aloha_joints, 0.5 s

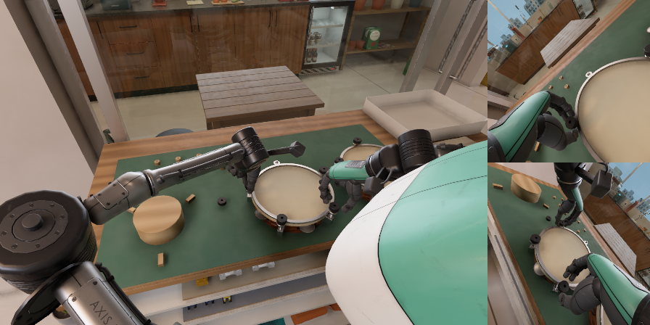R joints 118 59 -82 135 78 -74 49, 472 -88 97, -2 -2 -100, 87 49 -3, 31, tips 15 25 124, 24 69 126, 7 71 126, -10 42 59, -22 41 54. L joints 137 44 -110 113 74 -66 68, 597 98 80, -1 1 -100, -100 9 1, 22, tips 15 -28 124, 24 -66 125, 6 -64 126, -10 -41 66, -21 -39 60. Torso joints 113. Base. Camera 112 214 569, 75 -16 -64, -22 -98 -1
[2.399, 0.763, -1.926, 1.966, 1.300, -1.154, 1.193, 0.23, 0.015, -0.028, 0.124, 0.024, -0.066, 0.125, 0.006, -0.064, 0.126, -0.010, -0.041, 0.066, -0.021, -0.039, 0.060, 2.067, 1.033, -1.431, 2.352, 1.365, -1.292, 0.857, 0.32, 0.015, 0.025, 0.124, 0.024, 0.069, 0.126, 0.007, 0.071, 0.126, -0.010, 0.042, 0.059, -0.022, 0.041, 0.054, 0.113, 0.000, 0.000, 0.000]

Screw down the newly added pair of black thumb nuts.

[2.128, 0.883, -1.663, 1.743, 1.863, -0.998, -0.238, 0.02, 0.018, -0.052, 0.117, 0.022, -0.053, 0.121, 0.006, -0.054, 0.121, -0.010, -0.041, 0.061, -0.020, -0.040, 0.055, 1.910, 1.020, -1.323, 2.051, 1.980, -1.218, -0.464, 0.34, 0.015, 0.023, 0.124, 0.024, 0.071, 0.126, 0.007, 0.070, 0.125, -0.010, 0.040, 0.064, -0.021, 0.039, 0.059, 0.113, 0.000, 0.000, 0.000]
